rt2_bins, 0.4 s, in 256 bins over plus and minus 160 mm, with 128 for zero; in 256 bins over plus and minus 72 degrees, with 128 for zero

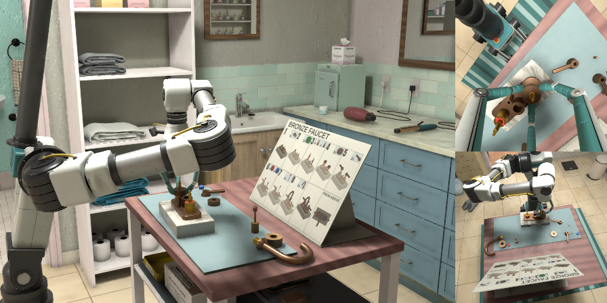R 446 -28 99, 0 0 -100, 98 22 0, 38, tips 0 -24 200, 22 12 200, -23 14 199. Base. Camera -34 -1403 581, 41 88 -25, 91 -42 -1

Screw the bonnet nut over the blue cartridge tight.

0 128 129 128 128 128 46 225 128 136 124 116 122 123 139 121 123 128 128 128
